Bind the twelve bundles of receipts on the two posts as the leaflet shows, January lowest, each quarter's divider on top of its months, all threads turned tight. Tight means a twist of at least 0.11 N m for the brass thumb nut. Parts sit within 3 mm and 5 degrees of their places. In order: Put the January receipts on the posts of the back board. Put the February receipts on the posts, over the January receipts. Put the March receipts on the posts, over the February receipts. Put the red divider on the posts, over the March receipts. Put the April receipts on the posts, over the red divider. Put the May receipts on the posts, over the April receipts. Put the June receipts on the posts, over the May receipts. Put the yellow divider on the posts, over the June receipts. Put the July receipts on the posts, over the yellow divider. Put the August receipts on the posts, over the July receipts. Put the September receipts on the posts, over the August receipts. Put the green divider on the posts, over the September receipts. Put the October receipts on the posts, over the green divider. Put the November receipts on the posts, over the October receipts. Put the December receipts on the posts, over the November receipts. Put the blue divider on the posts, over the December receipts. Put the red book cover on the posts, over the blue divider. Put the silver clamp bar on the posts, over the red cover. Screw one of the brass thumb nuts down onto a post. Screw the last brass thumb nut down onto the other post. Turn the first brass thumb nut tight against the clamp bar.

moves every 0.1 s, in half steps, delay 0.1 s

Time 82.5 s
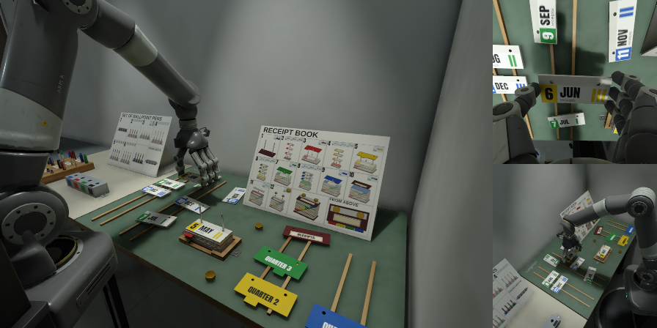C520 R452585453501600500583499444121t500427676i530571679m500571678r470571679e418466378

R539476379
R539476379
R539482379496500501500
R539488379
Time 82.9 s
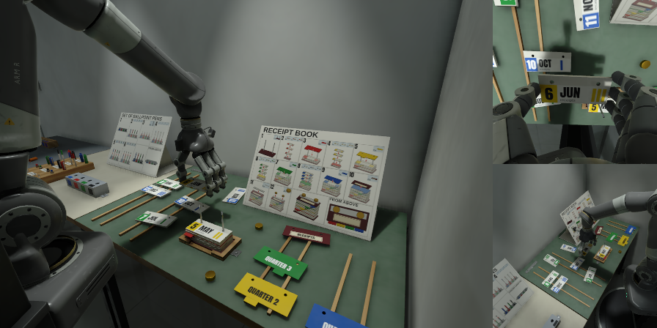C520 R461579426501600500584499445121t500427676i530571679m500571678r470571679e409460361

R538494384
R535500393
R528506415
R522510439498498501500
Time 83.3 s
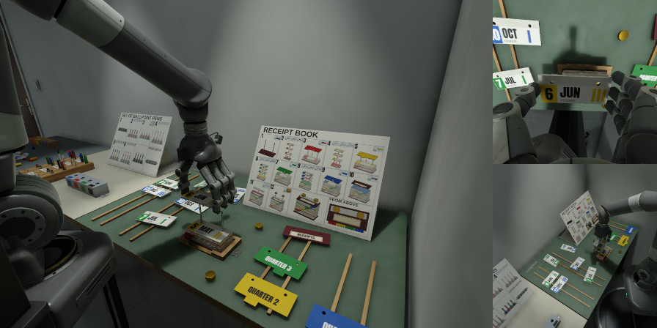C520 R469579401500600500584500445121t500427676i530571679m500571678r470571679e402458350

R513510465
R506508487
R501504497
R500502500497500499500
